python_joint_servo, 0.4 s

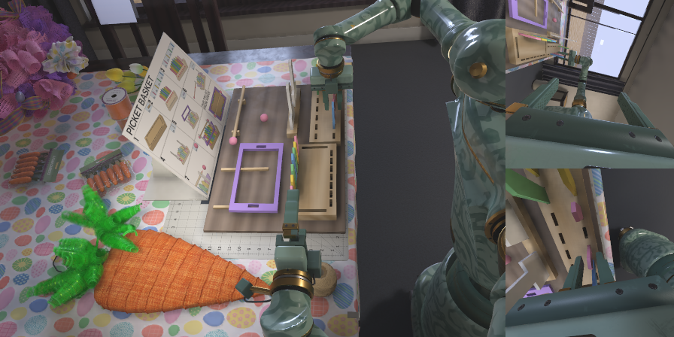R joints 86 80 -73 121 -129 110 -85, 432 -381 83, -1 0 -100, -100 1 1, 24. L joints 93 71 -76 110 -22 60 -11, 484 159 304, 0 -100 0, 1 0 100, 110. Torso joints 195. Base. Camera 390 654 1011, 20 -64 -74, -98 -11 -16
right.servo_j([1.506, 1.397, -1.274, 2.108, -2.252, 1.919, -1.482])
right.gripper.move(0.024)
left.servo_j([1.621, 1.232, -1.331, 1.926, -0.384, 1.043, -0.192])
left.gripper.move(0.110)
torso.move(0.195)
base.move(0.000, 0.000, 0.000)

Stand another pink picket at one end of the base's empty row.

right.servo_j([1.506, 1.400, -1.274, 2.108, -2.251, 1.919, -1.487])
right.gripper.move(0.000)
